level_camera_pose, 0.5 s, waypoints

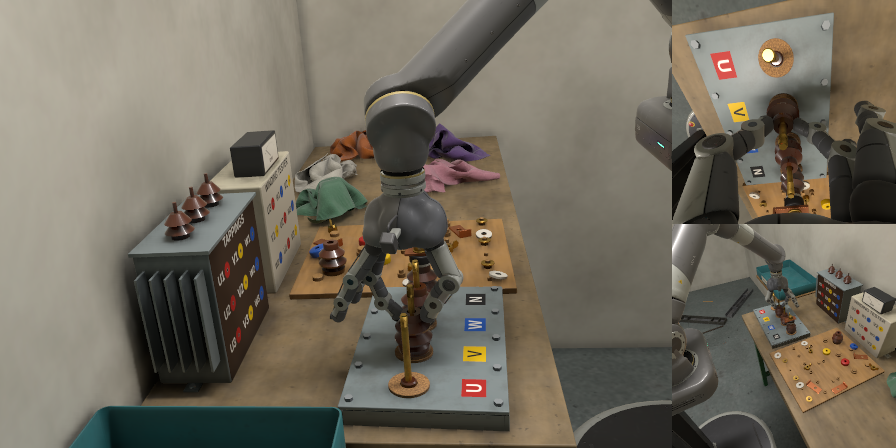R 58 468 877, -1 100 0, -93 -1 36, 23, tips 0 -26 175, 30 100 175, 0 21 178, -30 98 176. Camera 573, -4 35 94, 99 10 0
R515617469499600500407499536023t500500500i500500500m500500500r500500500

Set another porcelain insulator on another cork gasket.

R515617469499600500407499536009t500503499m500494498
